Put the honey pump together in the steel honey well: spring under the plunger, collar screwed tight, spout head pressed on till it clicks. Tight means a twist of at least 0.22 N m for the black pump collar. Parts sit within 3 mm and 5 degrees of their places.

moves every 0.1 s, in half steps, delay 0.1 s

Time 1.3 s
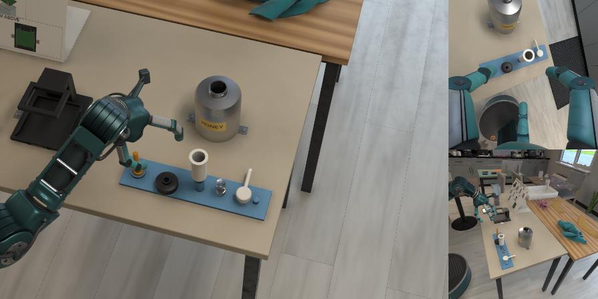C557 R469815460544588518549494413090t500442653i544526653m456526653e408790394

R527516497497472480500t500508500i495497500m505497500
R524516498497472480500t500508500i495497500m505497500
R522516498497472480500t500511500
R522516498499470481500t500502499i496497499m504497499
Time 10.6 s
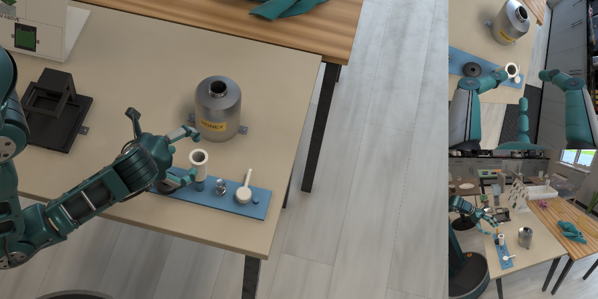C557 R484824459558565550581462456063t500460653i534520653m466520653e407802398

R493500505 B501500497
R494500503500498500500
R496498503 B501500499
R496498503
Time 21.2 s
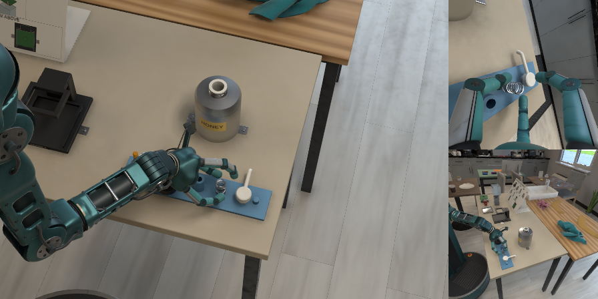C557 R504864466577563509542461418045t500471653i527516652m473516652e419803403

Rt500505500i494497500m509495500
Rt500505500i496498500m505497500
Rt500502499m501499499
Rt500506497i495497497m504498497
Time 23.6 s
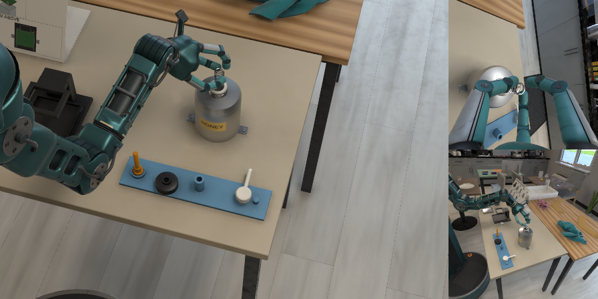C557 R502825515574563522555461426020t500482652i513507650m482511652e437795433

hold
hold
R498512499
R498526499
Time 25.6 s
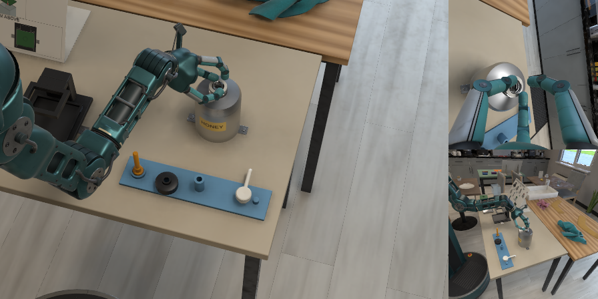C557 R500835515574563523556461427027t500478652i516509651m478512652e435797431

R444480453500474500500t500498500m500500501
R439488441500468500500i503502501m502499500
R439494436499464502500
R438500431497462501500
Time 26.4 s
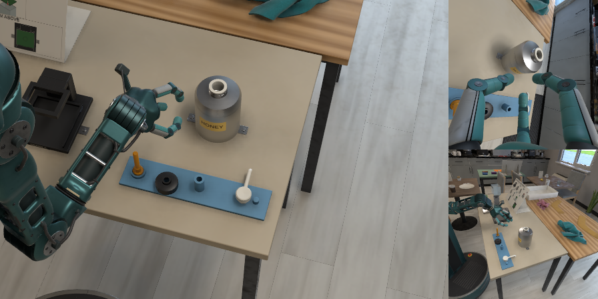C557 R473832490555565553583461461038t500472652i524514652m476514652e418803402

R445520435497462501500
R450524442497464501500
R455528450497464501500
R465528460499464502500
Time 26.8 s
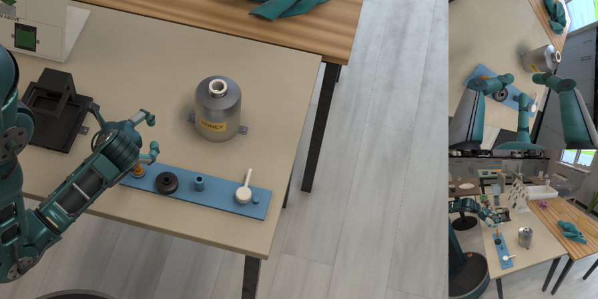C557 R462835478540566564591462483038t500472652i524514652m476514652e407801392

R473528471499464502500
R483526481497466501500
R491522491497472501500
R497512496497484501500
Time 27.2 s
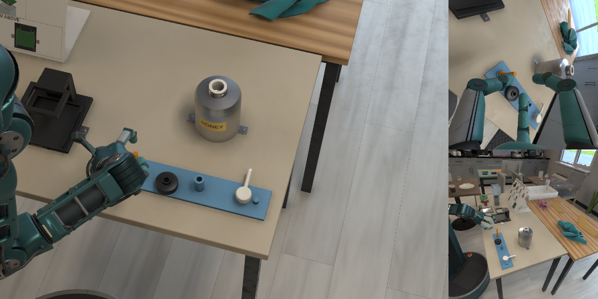C557 R453842470518566573592462511038t500472652i524514652m476514652e404801393

hold
hold
hold
R501512510
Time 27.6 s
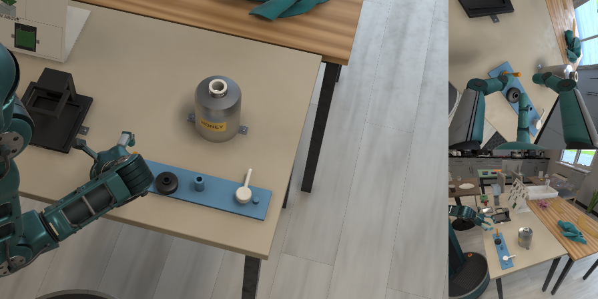C557 R453843469512567573591463518038t500472652i524514652m476514652e406801395

R505526524
R507536533
R507542541
R506538535
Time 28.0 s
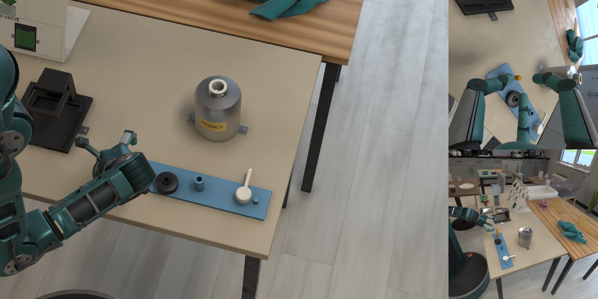C557 R453848474513567573591463518038t500472652i524514652m476514652e409802396

R504526525
R502512513
hold
hold
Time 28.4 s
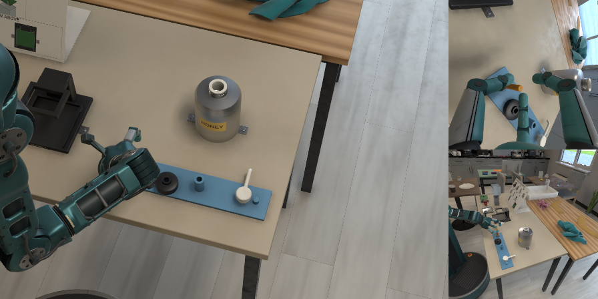C557 R454854479513567573591463518038t500472652i524514652m476514652e413802398

R501498498502502501500t500503500i498499500m502499500
R501500498501504503500t500508500i493496500m507496500
R500500500500500500500t500512500i490494500m510494500
Rt500512500i489494500m510494500
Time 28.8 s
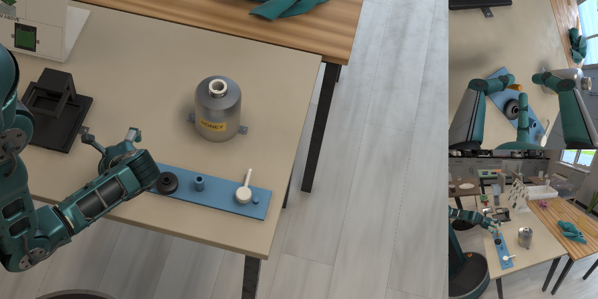C557 R454854479513567573592464517034t500475652i522513653m478513652e413802398

Rt500502499i497498499m502499499
Rt500505498i493496497m507496497
Rt500503500i497498500m504498500
R500496500t500503499i496498499m504498499
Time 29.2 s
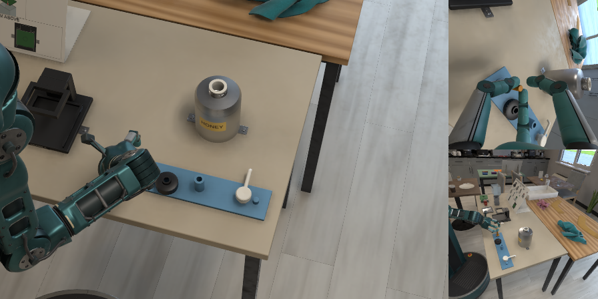C557 R454854479513567573591463518015t500484652i513508652m486508652e413802398

R500480500t500504498i496498498m505497497
R502460501500502500500
R509434508500506500500t500506498i496498498m506496497
R518416517500510500500
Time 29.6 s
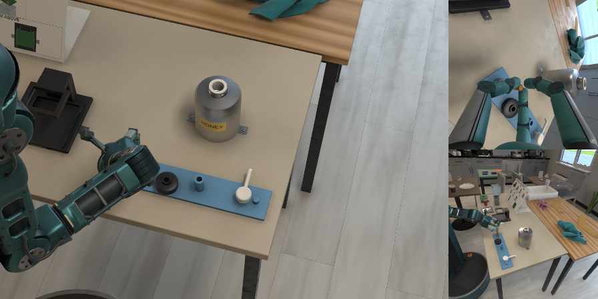C557 R455850479514567573591463517009t500486652i508505650m488507651e413802398

R534410528500514500500
R548414541500516500500
R561426550500514500500
R567438556500514500500
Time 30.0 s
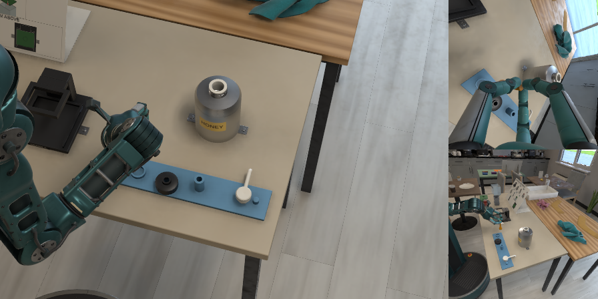C557 R462831485521567571592463508007t500486652i506504649m487507652e419803403

R574448560500514500500
R578458562502512501500
R580468566503512499500
R582478566501512498500
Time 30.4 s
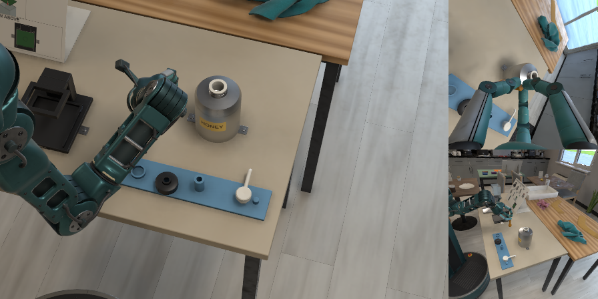C557 R478819498528567569593463499007t500486652i506503649m487507652e434800417

R579486563500510500500
R573494557500508500500
R558498544
R536500529
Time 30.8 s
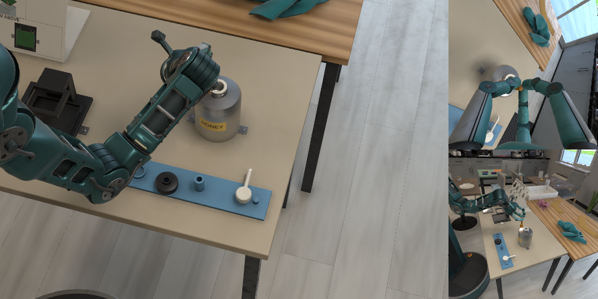C557 R494816510532567567593463492007t500486652i506503649m487507652e448793430

R518500512
hold
hold
hold
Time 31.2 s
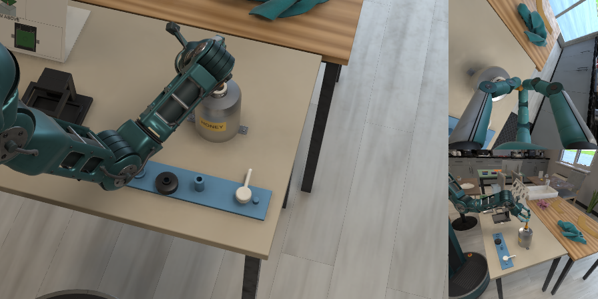C557 R501816516533567567592463491007t500486652i506503649m487507652e452790433

R500512500
R500526500
R500532500
R500530500
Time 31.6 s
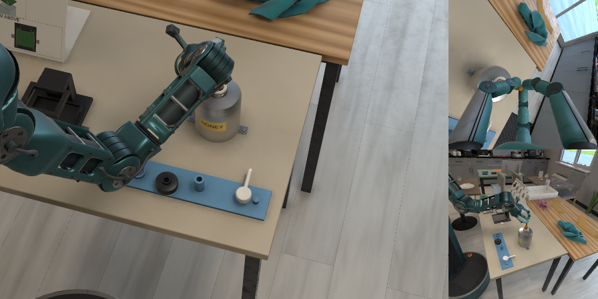C557 R501819516533567567592463491007t500486652i506503649m487507652e451791433

R498528499
R498526499
R500516500
hold
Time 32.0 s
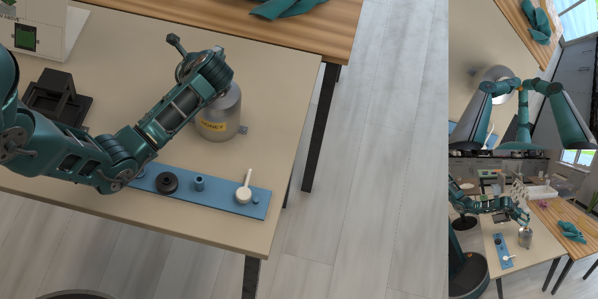C557 R501825516533567567592463491007t500486652i506503649m487507652e450792432

hold
hold
R500500500501502503500t500502499m503499499
Rt500501500m501500500
R500500500500500500500t500499500i501501500m499500500
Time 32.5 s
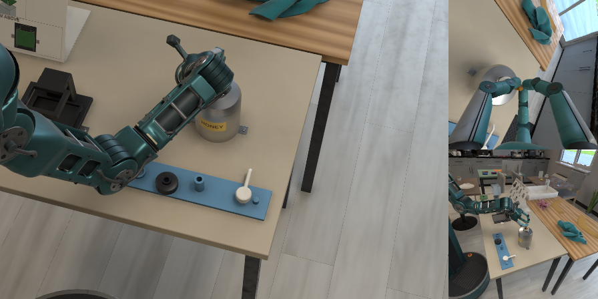C557 R501826516533567567593464491007t500486652i506503649m487507652e450792432

R500500500499498497500t500498500i502501500m498501500
Rt500498499i503502500
R499500497500502500500t500497500m497502500
R492494489499510506500t500491500i510506502m493504500
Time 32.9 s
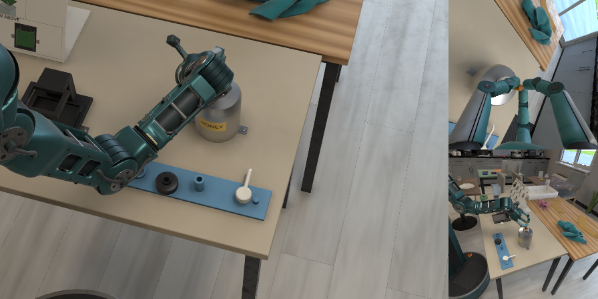C557 R501825516533567567592463491011t500484652i507504649m486508652e450792432

R485488478496518511500t500486500i516509503m488507500
R482488471496526516500t500483500i520512503m485509500
R482494471495530518500t500482500i520512502m483510500
R482502471495530518500t500482500i519511501m483510500
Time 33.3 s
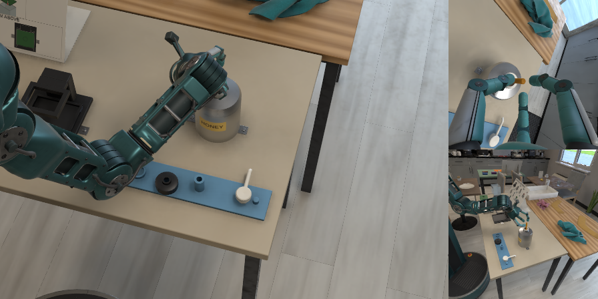C557 R498824511536571561593470480038t500471652i521512652m476514652e447794429

R482510471496530516500t500482500i518511500m483510500
R480514470496530516500t500483500i517510500m484509500
R478516469495530518500m490506500
R477520467495530518500
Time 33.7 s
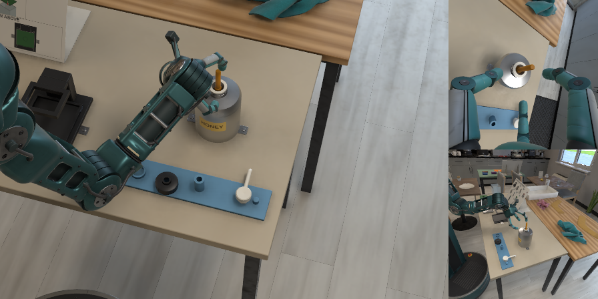C557 R494826505539578549589480459084t500449652i543525653m456525652e442797425

R477524467495530518500
R477526467495528518500
R478528465496530516500
R477532464496530516500
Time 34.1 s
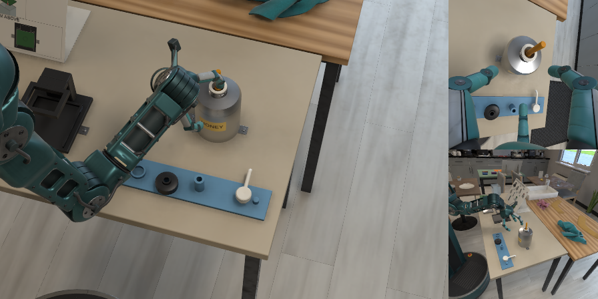C557 R490830498538584538581489443097t500443652i549528653m451528652e437799421

R477534464495530518500
R477534464495530518500
R477536464495530518500
R477538467496530516500
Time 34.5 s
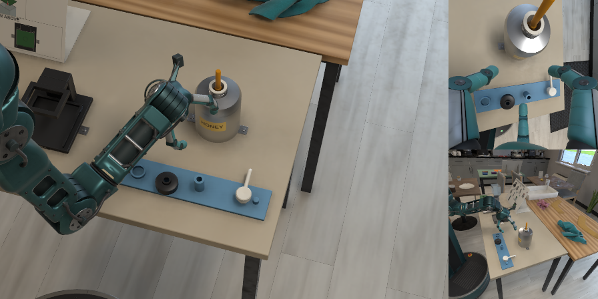C557 R484838489534591525565497424097t500443652i549529653m451528652e431801415

R479538468496530516500
R479536468495530518500
R480536470496530519500
R482536471495528518500
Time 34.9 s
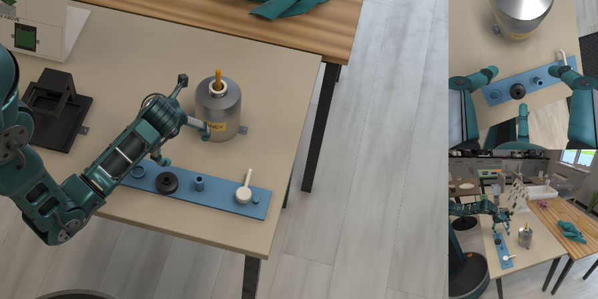C557 R479846481526596515546501411097t500443652i549529653m451528652e426802410

R483536472495528518500
R484532475496530516500
R487530479496530516500
R487530482495530518500
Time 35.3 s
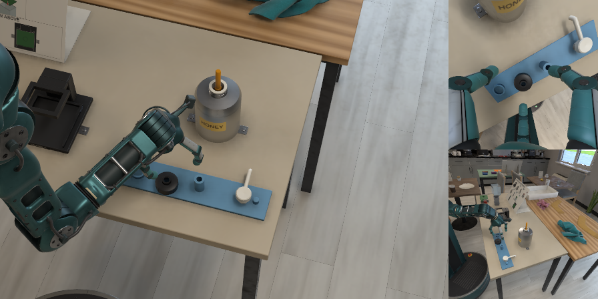C557 R475854475515599507524503403097t500443652i549529653m451528652e424802407

R491528483495530518500
R492522486496526516500
R494518490496522511500
R497510494497512505500
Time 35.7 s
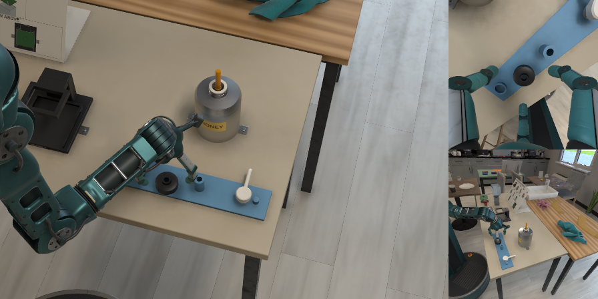C557 R472860471503600501502501400097t500443652i549529653m451528652e423802407

hold
R500500500500500500500
hold
R500502500t500503500i498499500m503498500
R500516500t500509500i493496500m507496500
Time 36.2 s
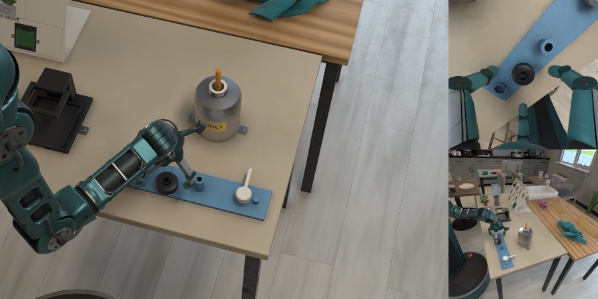C557 R471862470500600500497500400097t500443652i549529653m451528652e423802407

R497532501t500512500i490494500m511494500
R499540502t500512500i490494500m510494500
R500540500t500512500i490494500m510494500
R500532500t500512500i490494500m510494500
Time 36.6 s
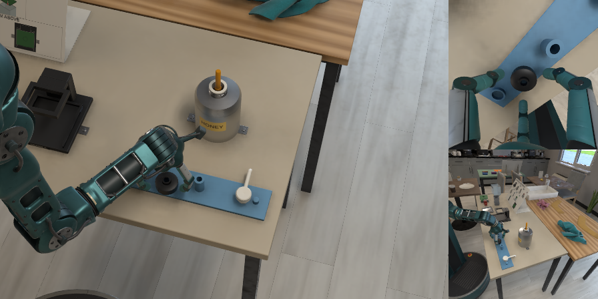C557 R471869471500600500497500400073t500456652i540523653m461522652e423802407

R500520500t500512500i490494500m510494500
R500510500t500512500i489494500m510494500
Rt500505500i491495500m505497500
Rt500499500i500500499m501499500
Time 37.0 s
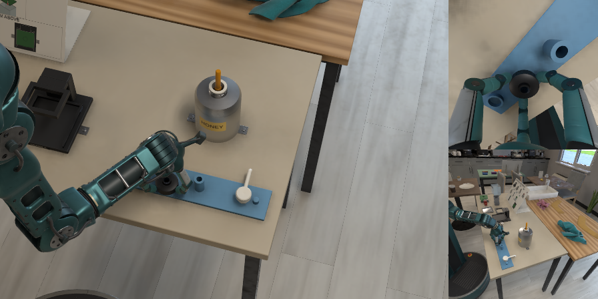C557 R471873471500600500497500400049t500469653i530517653m472516653e424802408

R498498499t500505498i494497498m505497498
R500482500t500510497i489494496m511494496
R501460503t500513495i484491494m514492494
R502432505500496500500t500512496
